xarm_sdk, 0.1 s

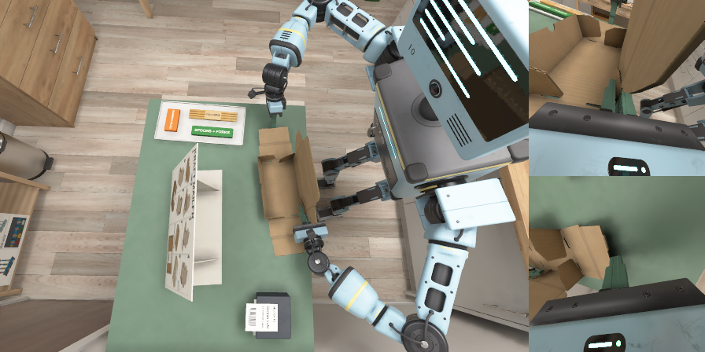R 452 -203 883, 2 43 -90, -2 -90 -43, 0. L 396 153 884, 1 -95 -31, -100 -1 1, 7. Base. Camera 607 261 1770, -9 -27 -96, -99 15 5
right.set_servo_cartesian([451.9, -203.1, 883.4, -154.3, -0.7, -1.8])
right.set_gripper_position(0)
left.set_servo_cartesian([396.1, 152.7, 883.5, 178.8, -71.7, -88.1])
left.set_gripper_position(51)
base.move(0.0, 0.0, 0.0)

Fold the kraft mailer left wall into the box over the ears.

right.set_servo_cartesian([451.2, -201.0, 881.6, -146.5, -0.4, -1.8])
right.set_gripper_position(2)
left.set_servo_cartesian([395.9, 151.7, 879.7, 178.1, -71.1, -87.5])
left.set_gripper_position(0)
base.move(0.0, -0.1, 0.0)
